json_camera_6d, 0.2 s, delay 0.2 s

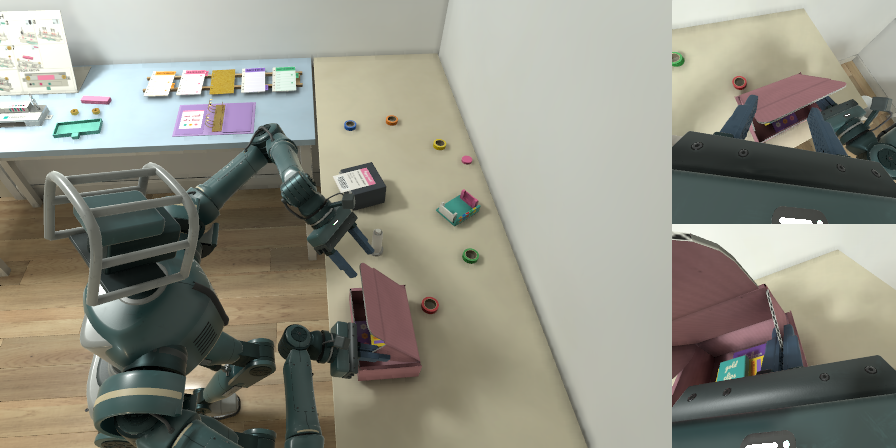R 107 294 1037, 94 20 28, 0 81 -59, 2. L 52 81 1020, 63 74 25, -53 64 -56, 66. Base. Camera 1090, 0 -64 -77
{"right": {"position": [0.107, 0.294, 1.037], "rotation": [0.349, -0.551, -0.758, 0.002, 0.809, -0.588], "gripper": 0.002}, "left": {"position": [0.052, 0.081, 1.020], "rotation": [0.567, -0.217, -0.795, -0.534, 0.638, -0.555], "gripper": 0.066}, "base": [0.000, 0.000, 0.000]}

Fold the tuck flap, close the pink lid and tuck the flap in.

{"right": {"position": [0.108, 0.297, 1.039], "rotation": [0.363, -0.552, -0.751, -0.001, 0.806, -0.593], "gripper": 0.000}, "left": {"position": [0.078, 0.088, 0.990], "rotation": [0.505, -0.033, -0.862, -0.757, 0.463, -0.461], "gripper": 0.066}, "base": [0.000, 0.000, 0.000]}
